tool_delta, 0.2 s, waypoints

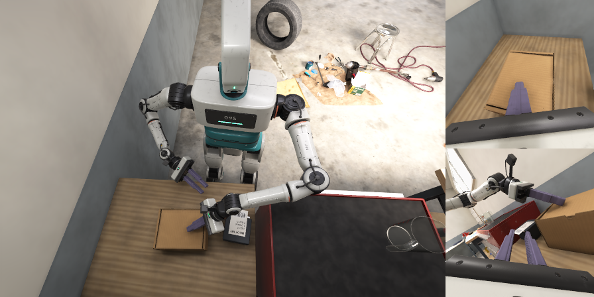R -117 925 296, 74 5 -67, -55 61 -57, 28. L -162 918 116, -69 69 -23, -32 0 95, 0. Base. Camera 1058, -2 88 48, 100 3 0

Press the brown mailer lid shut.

R488492514499500518500 L503499496500499500500 B500500500
